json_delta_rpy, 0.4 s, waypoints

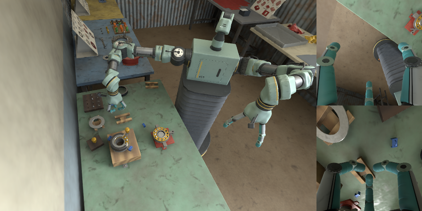R 345 -553 58, 0 1 -100, -88 48 1, 21, tips 0 -19 132, 16 9 132, -16 10 133. L 543 108 332, 0 0 -100, 0 -100 0, 142, tips 0 82 147, 71 -41 147, -71 -41 147. Base. Camera 1014 -247 928, -66 -4 -75, -15 99 7

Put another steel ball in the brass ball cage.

{"right": {"position": {"x": -79.9, "y": -147.5, "z": -11.2}, "rotation": {"roll": -0.6, "pitch": 0.0, "yaw": -22.2}, "thumb": {"thumb_x": 0.0, "thumb_y": 0.3, "thumb_z": 0.0}, "index": {"index_x": 0.0, "index_y": 0.0, "index_z": -0.3}, "middle": {"middle_x": -0.1, "middle_y": 0.1, "middle_z": -0.1}}, "left": {"position": {"x": 0.0, "y": -0.2, "z": 0.1}}, "base": {"forward": 0.1, "left": 0.0, "turn_left": 0.0}}
